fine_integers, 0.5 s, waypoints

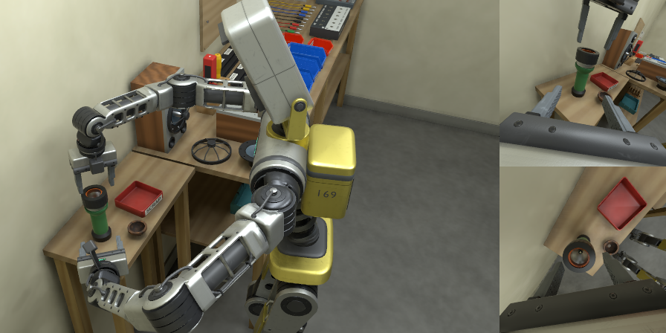R 536 17 1052, 8 -4 -100, -81 -59 -4, 72. L 479 160 981, 41 -88 -24, -91 -42 0, 76. Base. Camera 34 1005 1960, 7 -78 -62, -99 -13 4
53553,1691,105236,-27921,14258,-1370,7198,47932,16020,98135,17282,-11115,13606,7573,0,0,0

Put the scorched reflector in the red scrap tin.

44273,555,104540,-29991,9094,-3129,7198,47726,16543,98382,17258,-11123,13575,7573,-5,1,2
